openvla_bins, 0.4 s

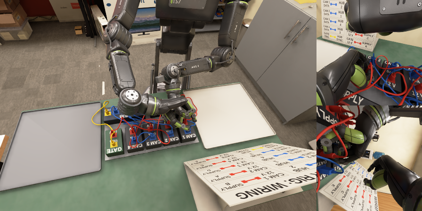R 111 62 517, 68 72 13, 66 -68 32, 13, tips 15 27 124, 15 67 125, 6 43 74, -10 41 66, -22 39 59. L 43 84 630, -42 84 34, -76 -53 37, 2, tips 18 -35 107, 19 -57 108, 6 -46 63, -10 -43 56, -22 -42 51. Base. Camera 625, 5 -56 -82

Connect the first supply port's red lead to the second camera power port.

128 128 128 128 128 128 35 128 128 128 128 128 128 128 128 128 128 128 128 128 128 128 128 129 130 128 128 128 1 128 128 128 128 128 128 128 128 128 128 128 128 128 128 128 128 128 128
